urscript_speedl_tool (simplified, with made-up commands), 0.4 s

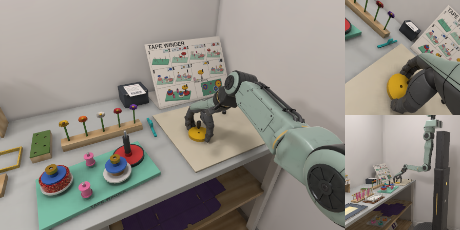R 102 457 595, 0 100 0, -57 0 82, 72, tips 20 12 149, 31 103 150, 8 103 150, -13 49 73. Base. Camera 483, 0 54 84, 100 0 0

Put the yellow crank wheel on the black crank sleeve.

speedl(in_tool([0.002, 0.001, -0.047, 0.00, 0.00, 0.01]), a=5)
rq_move(130)
set_thumb([0.000, 0.000, 0.000])
set_index([0.000, 0.000, 0.000])
set_middle([0.000, 0.000, 0.000])
set_ring([0.000, 0.003, -0.008])
set_base([0.000, 0.000, 0.000])
